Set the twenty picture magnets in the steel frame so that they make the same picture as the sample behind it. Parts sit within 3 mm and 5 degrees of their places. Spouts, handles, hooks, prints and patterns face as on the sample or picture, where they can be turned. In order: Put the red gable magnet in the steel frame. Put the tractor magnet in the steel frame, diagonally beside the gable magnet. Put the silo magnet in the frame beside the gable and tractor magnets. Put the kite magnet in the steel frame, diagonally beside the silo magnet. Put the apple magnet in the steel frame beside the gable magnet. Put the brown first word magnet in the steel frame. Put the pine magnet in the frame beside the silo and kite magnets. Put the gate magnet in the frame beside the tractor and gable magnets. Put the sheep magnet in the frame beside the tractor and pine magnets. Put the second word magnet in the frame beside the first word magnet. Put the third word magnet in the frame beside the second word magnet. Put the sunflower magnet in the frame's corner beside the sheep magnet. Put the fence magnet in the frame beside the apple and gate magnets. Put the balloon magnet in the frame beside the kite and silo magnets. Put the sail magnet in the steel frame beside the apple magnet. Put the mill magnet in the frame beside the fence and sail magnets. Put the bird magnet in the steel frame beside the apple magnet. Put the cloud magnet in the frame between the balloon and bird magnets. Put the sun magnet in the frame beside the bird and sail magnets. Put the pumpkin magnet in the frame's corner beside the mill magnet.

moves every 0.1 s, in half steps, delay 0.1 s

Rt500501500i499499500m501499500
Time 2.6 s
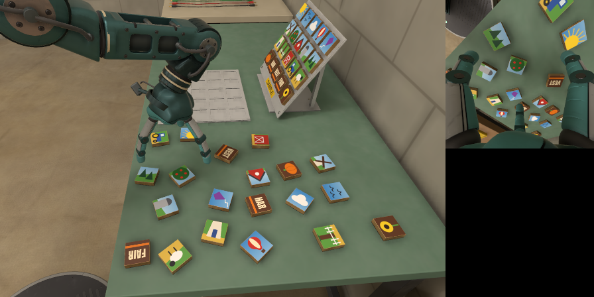C544 R477612372500600500587500549147t500416653i573542653m427542653e440529350

Rt500502500i494496501m506496501
Rt500503500i480488506m520488506
Rt500503500i480488505m520488505
Rt500504500i480488503m520488503
Rt500505500i479488501m521488501
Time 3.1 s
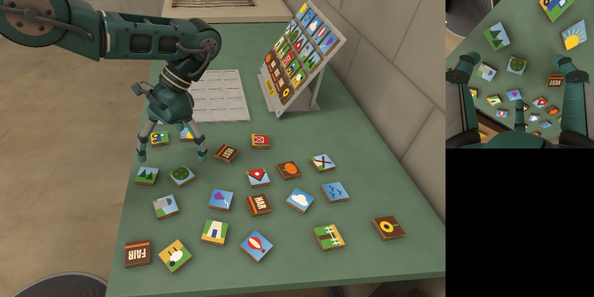C544 R477612372500600500587500549126t500419653i558533657m442533657e440529350

Rt500506500i480488499m520488499
Rt500507500i480488498m520488498
Rt500510500i480489496m520489496
Rt500510500i483490496m517490496
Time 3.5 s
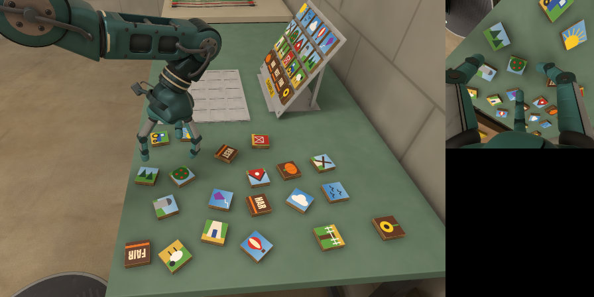C544 R477612372500600500587500549084t500426653i534519657m466519657e440529350

hold
Ri495497498m505497498
hold
hold
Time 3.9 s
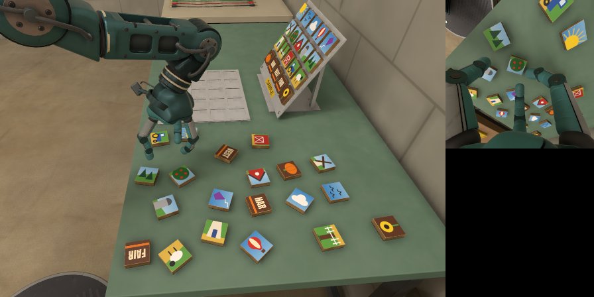C544 R477612372500600500587500549052t500436653i517510653m483510653e440529350

B500500503
B500500511
B500500523
R499500503 B500500535
B500500546
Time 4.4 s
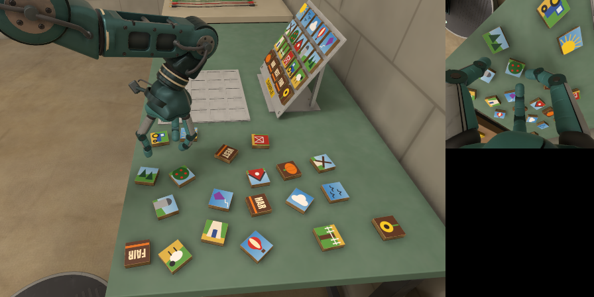C544 R475612376500600500585500552052t500436653i517510653m483510653e439529353

B500500554
B500500561
R498500501 B500500567
B500500573
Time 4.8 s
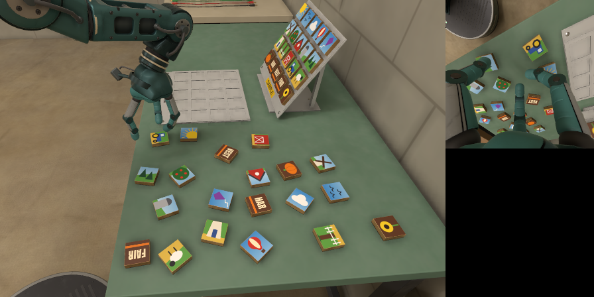C544 R462612394500600500576500565052t500436653i517510653m483510653e430529364

R498500501 B500500576
B500500577
B500500577
B500500575
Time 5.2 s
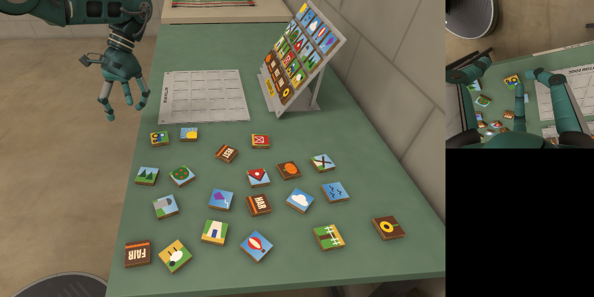C544 R438612414500600500559500581052t500436653i517510653m483510653e414529378

B500500572
B500500566
B500500559
B500500550
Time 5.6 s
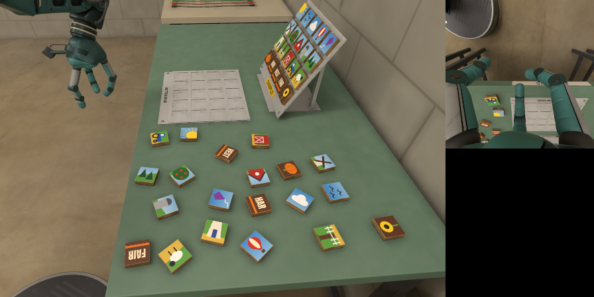C544 R412612428500600500540500592052t500436653i517510653m483510653e396529388

R502500499 B500500540
B500500530
B500500519
R504500499 B500500508
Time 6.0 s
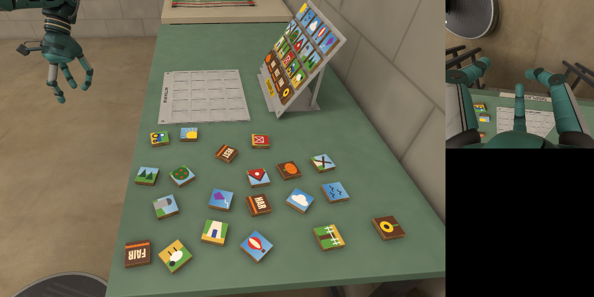C544 R395612434500600500527500596052t500436653i517510653m483510653e384529392

B504500501
B512500499
B523500500
B532500500
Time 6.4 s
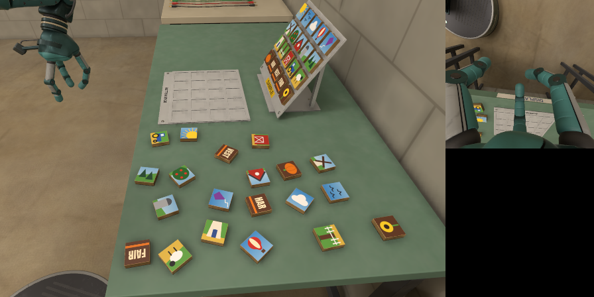C544 R395611437500600500526500597052t500436653i517510653m483510653e385529397

B540500500
B548500500
B554500500
B559500500
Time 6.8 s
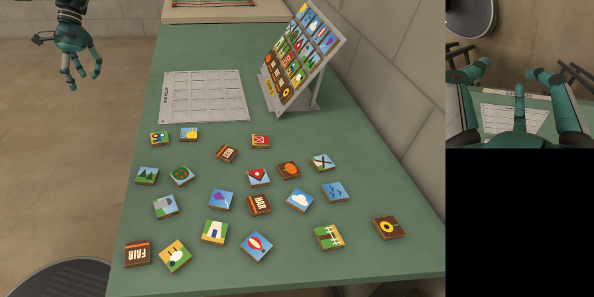C544 R399612453500600500526500597052t500436653i517510653m483510653e389529411

B563500500
R501500502 B566500500
B568500500
B568500500
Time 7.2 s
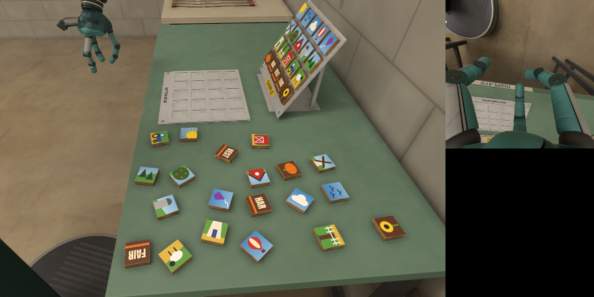C544 R407612483500600500526500597052t500436653i517510653m483510653e398529445

B566500500
B563500500
B559500500
B554500500
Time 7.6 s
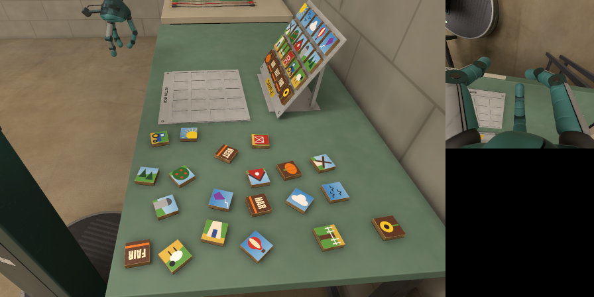C544 R415612511500600500526500597052t500436653i517510653m483510653e406529472

B546500500
B539500500
B531500500
B522500500
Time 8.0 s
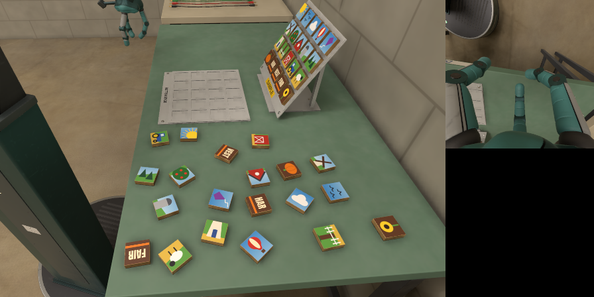C544 R420612530500600500526500597052t500436653i517510653m483510653e410529489

B512500500
B504500499
B500500495
B499500488
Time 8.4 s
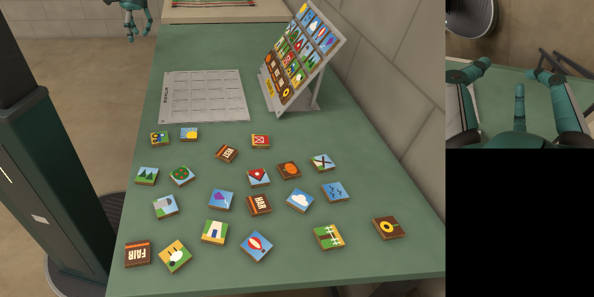C544 R421612535500600500526500597052t500436653i517510653m483510653e411529492

B500500481
B500500475
B500500468
R502500499 B500500462
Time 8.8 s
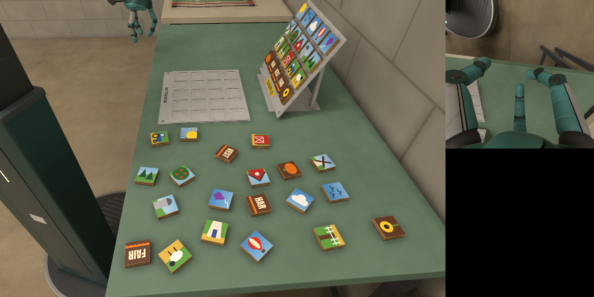C544 R428612532500600500531500595052t500436653i517510653m483510653e416529491

B500500456
R501500497 B500500451
R502500499 B500500445
B500500440
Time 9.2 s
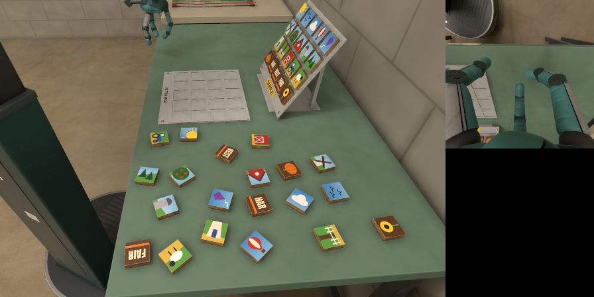C544 R444612526500600500543500590052t500436653i517510653m483510653e427529486

B500500436
B500500432
B500500428
B500500425
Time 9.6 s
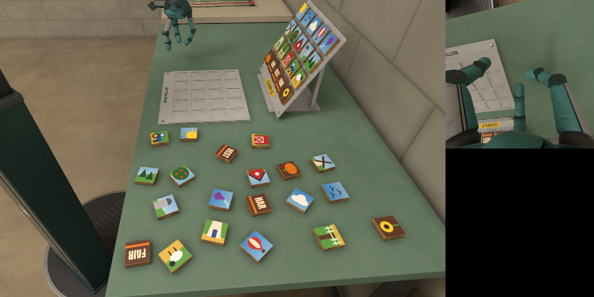C544 R471612510500600500562500578052t500436653i517510653m483510653e446529474

R501500497 B500500423
B500500420
B500500418
B500500417
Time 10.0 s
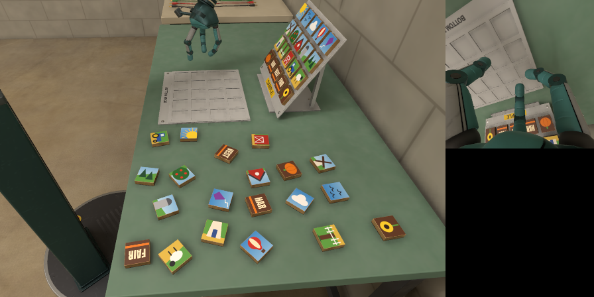C544 R491612491500600500577500563052t500436653i517510653m483510653e458529462

B500500417
B500500416
B500500416
B500500418
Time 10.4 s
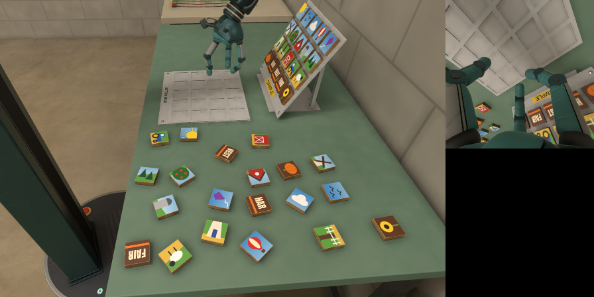C544 R510612461500600500591500542052t500436653i517510653m483510653e471529443

B500500420
B500500423
B500500425
B500500428
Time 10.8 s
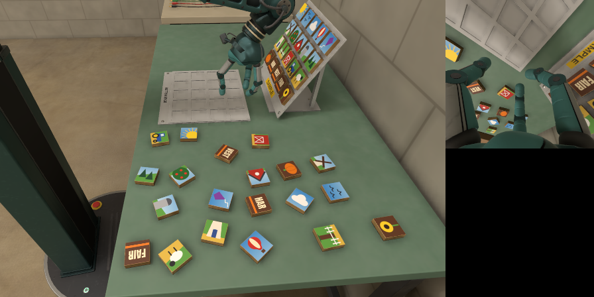C544 R520612430500600500598500518052t500436653i517510653m483510653e478529421

B500500432
B500500436
R501500502 B500500441
B500500446
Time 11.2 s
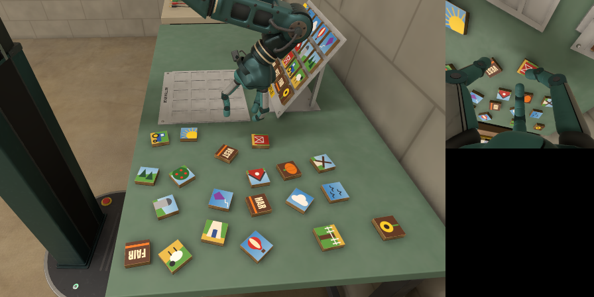C544 R523612401500600500600500497052t500436653i517510653m483510653e480529402

B500500451
B500500457
B500500463
R501498502 B500500469
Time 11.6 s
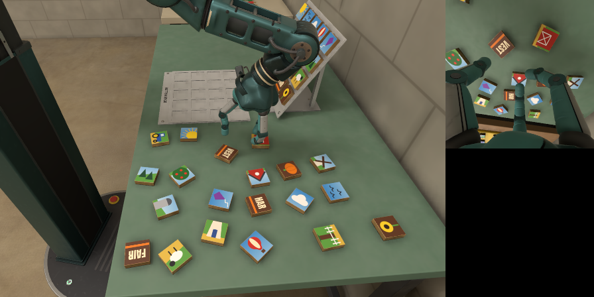C544 R521612381500600500598500482052t500436653i517510653m483510653e479528388

B500500475
R499500503 B500500482
B500500489
R501500502 B500500495
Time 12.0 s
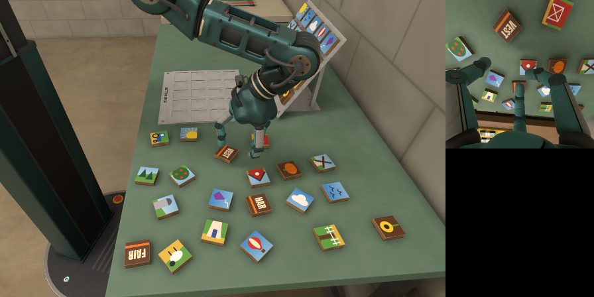C544 R519612371500600500597500474052t500436653i517510653m483510653e477529381

hold
hold
hold
R503502501499496498500
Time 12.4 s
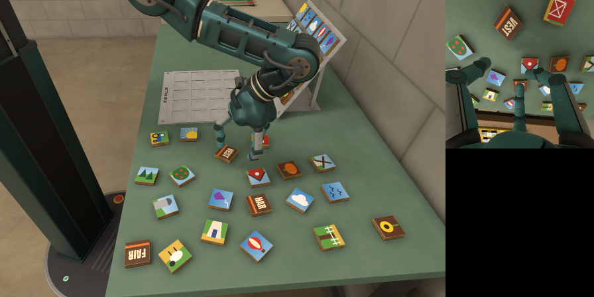C544 R519612370500600500596500473052t500436653i517510653m483510653e477529380

R507508502500488494500
R516518505502472487500
R526526511502456480500
R532532515501434477500
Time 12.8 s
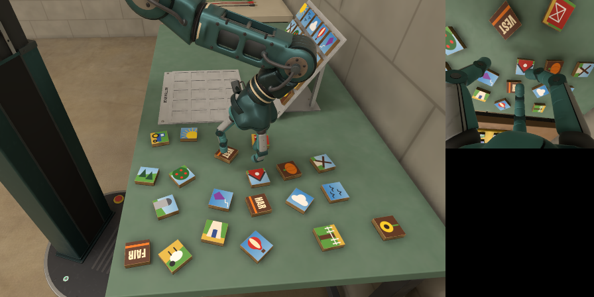C544 R522615371507600502599493488052t500436653i517510653m483510653e476531381

R533534519501416475500
R528520523497404478500
R519504521493398483500
R505502517489394491500
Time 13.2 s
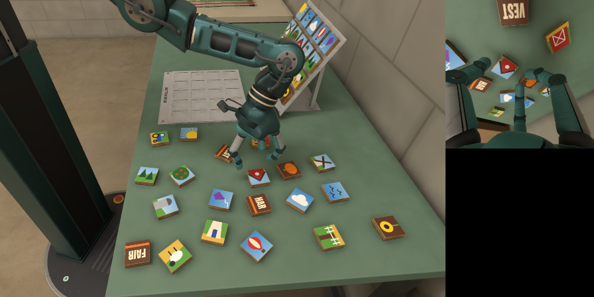C544 R529620375520597511583477551052t500436653i517510653m483510653e471538387

R497508511483394499500
R491516505476394505500
R487524498474400510500
R487526491474418512500
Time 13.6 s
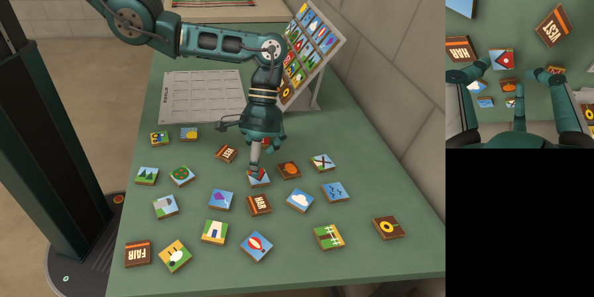C544 R527623377508599508511491599052t500436653i517510653m483510653e461549394

R489524491476436512500
R492518494483460507500
R496512495493482504500
R499506496498494501500
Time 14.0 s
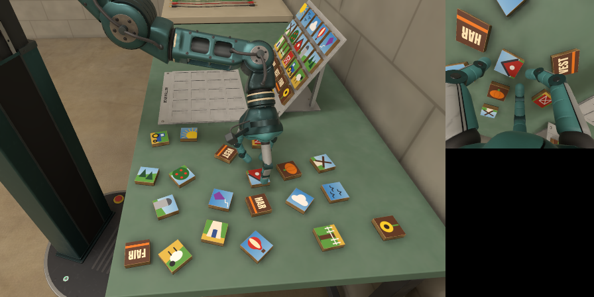C544 R525627375501600497479503598052t500436653i517510653m483510653e458551396

hold
hold
hold
R500514500t500499500
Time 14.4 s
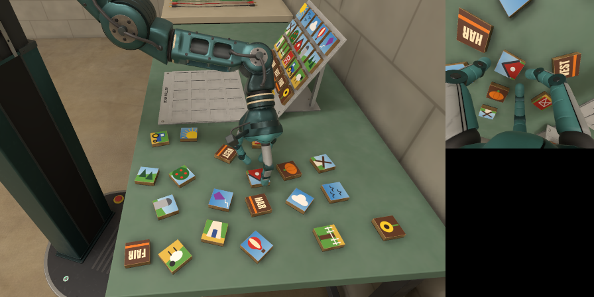C544 R525627374501600497478503597052t500436653i517510653m483510653e458551396

R500528500500502500500
R502530499
R503524501
R500512500
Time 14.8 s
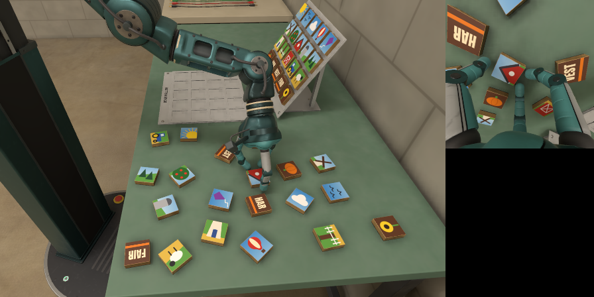C544 R525633374501600497478503598053t500436653i517510653m483510653e460549396

hold
hold
R500500500
hold
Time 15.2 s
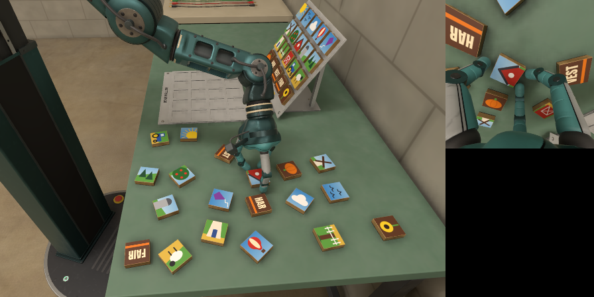C544 R525633374501600497478503598053t500435653i517510653m483510653e461548396

hold
Rt500507501
hold
Rt500507500
Rt500507500
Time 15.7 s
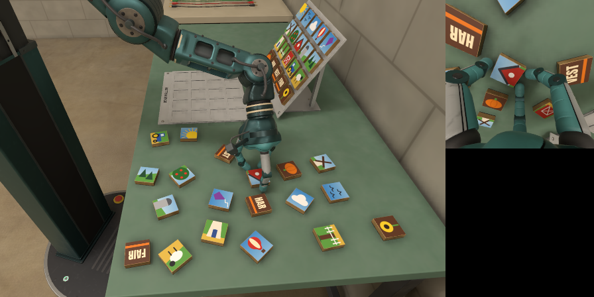C544 R525633374501600497478503598049t500441654i517510653m483510653e462548396

Rt500507500
Rt500507500
Rt500507500
Rt500507500
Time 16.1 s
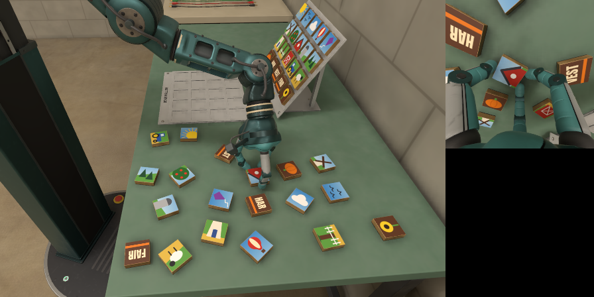C544 R525633374501600497478503598045t500448654i517510653m483510653e462548396

Ri499500500m501500500
Rt500506499
Ri498499499m502499499
hold
R500498500
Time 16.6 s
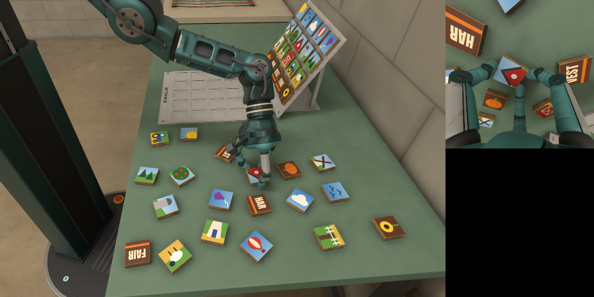C544 R525633374501600497478503598044t500449653i517510653m482510653e462548396

R500490500
R500478500
R497464505500498500500
R495456512500496500500
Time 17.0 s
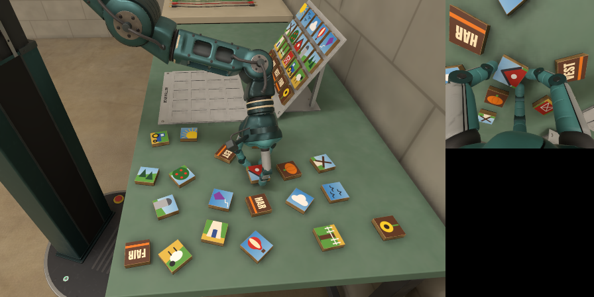C544 R525629375501600497478503597044t500449653i517510652m483510652e458550396

R489460531501488502500
R481470554501478502500
R472484580501466502500
R466494599503458503500
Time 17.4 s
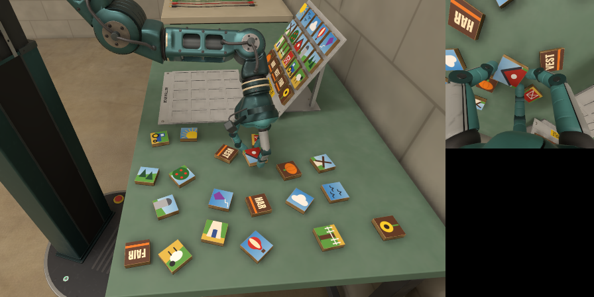C544 R521622386500600497462503593044t500449653i517510652m483510652e449556401

R460500609503452503500
R460500613505450503500
R460500613505448503500
R462502612505446503500
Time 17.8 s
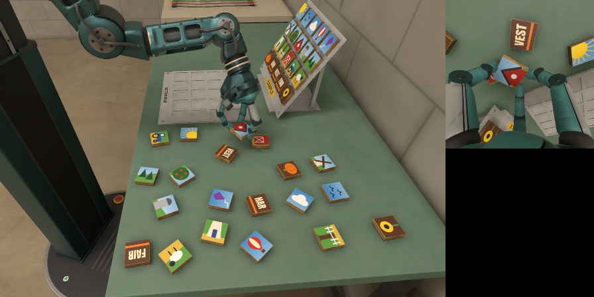C544 R514622408499600499434500576044t500449653i517510652m483510652e440560405

R462502612505446503500
R460500613505446503500
R462502612507448502500
R462504612507446502500
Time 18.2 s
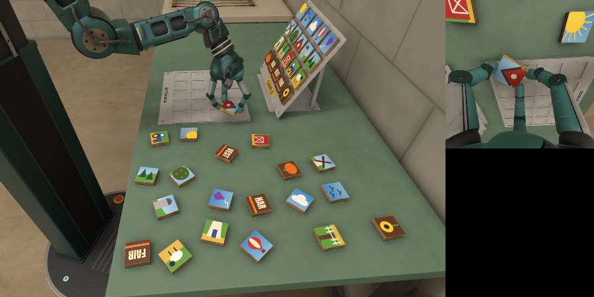C544 R505622433497600501409497542044t500449653i517510652m483510652e432563409

R461508611506448500500
R464514606506450500500
R471516589506458500500
R479516567504470501500
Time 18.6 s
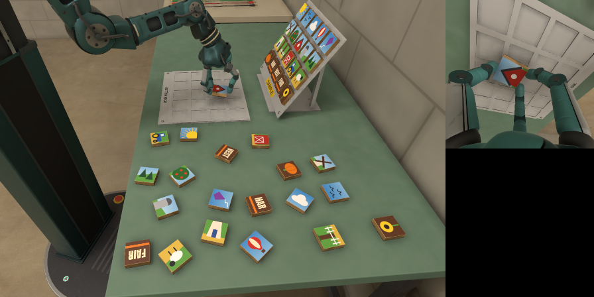C544 R496624456496600503400496504044t500449653i517510652m483510652e429563414

R485516540503482501500
R493510519503492501500
R497504505
R501500502502500499500
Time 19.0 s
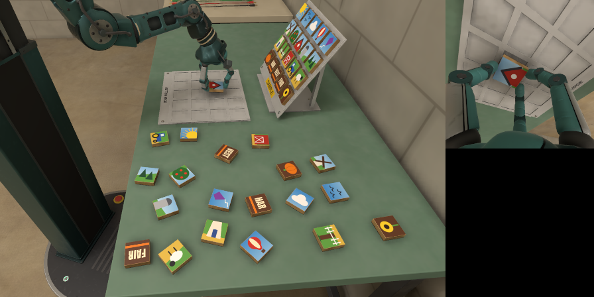C544 R493627464495600504400495492044t500449653i517510652m483510652e429562417

hold
hold
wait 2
R501500497
hold
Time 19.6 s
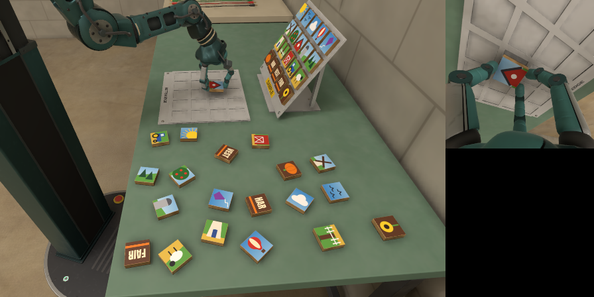C544 R494627465495600505400495492044t500449653i517510652m483510652e429562417

hold
hold
R500510500
R499520498501498502500
